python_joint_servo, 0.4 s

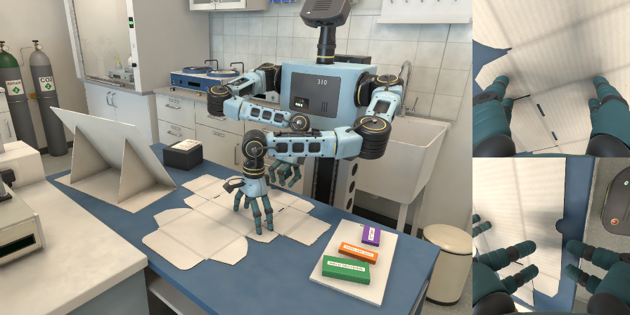R joints 80 9 -104 119 51 -92 -66, 344 36 902, 42 0 -91, -91 -1 -42, 34, tips 19 -25 110, 19 25 110, -19 25 110, -19 -25 110. L joints 73 18 -81 70 74 -88 122, 542 76 895, 0 0 -100, -34 -94 0, 112, tips 19 66 131, 19 -67 131, -19 -67 131, -19 66 131. Torso joints 719. Base. Camera 1176 582 1407, -69 -62 -38, -67 74 1
right.servo_j([1.396, 0.157, -1.808, 2.084, 0.888, -1.603, -1.158])
right.gripper.move(0.034)
right.move_thumb(0.019, -0.025, 0.110)
right.move_index(0.019, 0.025, 0.110)
right.move_middle(-0.019, 0.025, 0.110)
right.move_ring(-0.019, -0.025, 0.110)
left.servo_j([1.280, 0.319, -1.415, 1.230, 1.289, -1.534, 2.122])
left.gripper.move(0.112)
left.move_thumb(0.019, 0.066, 0.131)
left.move_index(0.019, -0.067, 0.131)
left.move_middle(-0.019, -0.067, 0.131)
left.move_ring(-0.019, 0.066, 0.131)
torso.move(0.719)
base.move(0.000, 0.000, 0.000)

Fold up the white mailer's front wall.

right.servo_j([1.396, 0.156, -1.807, 2.079, 0.888, -1.601, -1.161])
right.move_thumb(0.019, -0.024, 0.110)
left.servo_j([1.273, 0.332, -1.416, 1.233, 1.287, -1.528, 2.112])
left.move_index(0.019, -0.065, 0.132)
left.move_middle(-0.019, -0.065, 0.132)
